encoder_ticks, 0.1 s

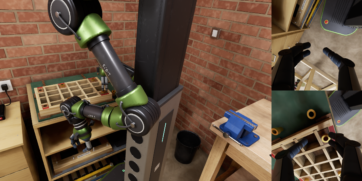R joints -31 -17 130 -39 -95 -120, 361 -138 953, 2 -2 -100, -77 63 -3, 55, tips 0 -33 145, 12 39 148, -12 39 147. L joints 9 -48 128 0 -108 0, 134 229 835, 20 3 -98, -97 -15 -21, 32, tips 0 25 145, 12 -24 146, -12 -24 146. Torso joints 702. Base. Camera -417 563 1513, 51 -70 -49, -78 -62 7
1698,1855,3528,1606,970,685,55,0,-33,145,12,39,148,-12,39,147,2146,1502,3503,2048,819,2048,32,0,25,145,12,-24,146,-12,-24,146,702,0,0,2048

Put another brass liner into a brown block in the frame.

1787,1780,3591,1671,1055,576,52,0,-34,145,12,34,147,-12,34,146,2145,1502,3502,2049,820,2049,32,0,25,145,12,-24,146,-12,-24,146,702,0,0,2048
